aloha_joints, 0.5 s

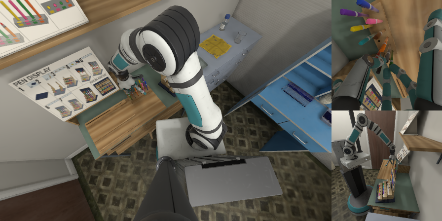R joints -46 30 106 -4 38 -88, 451 386 1028, 11 5 -99, -72 69 -4, 14, tips 0 -15 146, 109 -35 133, 9 12 147, -9 12 146, -111 -36 131. Torso joints 786. Base. Camera -3 183 1705, 36 -4 -93, -11 -99 0
[-0.796, 0.516, 1.850, -0.065, 0.665, -1.535, 0.09, 0.000, -0.015, 0.146, 0.109, -0.035, 0.133, 0.009, 0.012, 0.147, -0.009, 0.012, 0.146, -0.111, -0.036, 0.131, 0.786, 0.000, 0.000, 0.000]

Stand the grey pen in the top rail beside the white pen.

[-0.789, 0.546, 1.855, -0.058, 0.623, -1.545, 0.09, 0.000, -0.015, 0.146, 0.112, -0.036, 0.129, 0.009, 0.012, 0.147, -0.009, 0.012, 0.146, -0.113, -0.037, 0.129, 0.786, 0.000, 0.000, 0.000]
